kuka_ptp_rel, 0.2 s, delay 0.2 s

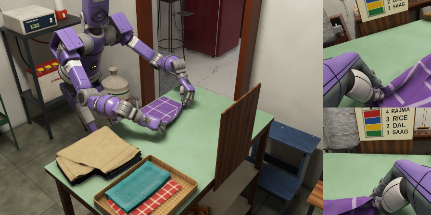R joints 79 14 -11 58 55 -57 6, 731 -130 843, 10 64 -76, 99 0 14, 0, tips 14 44 122, 21 49 125, 4 44 123, -13 47 121. L joints 75 27 -31 85 41 -66 33, 664 127 837, 6 -37 -93, -100 1 -7, 0, tips 15 -42 125, 22 -53 126, 6 -49 126, -12 -47 121. Torso joints 348. Base. Camera 1567 -1061 1766, -56 62 -54, 75 66 -2

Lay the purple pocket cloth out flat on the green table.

R: PTP_REL {A1 -0.17, A2 0.08, A3 0.01, A4 0.43, A5 -0.06, A6 -0.10, A7 0.21}
R: GRIP(0.1)
L: PTP_REL {A1 -0.09, A2 0.09, A3 0.03, A4 0.29, A5 -0.04, A6 -0.09, A7 0.12}
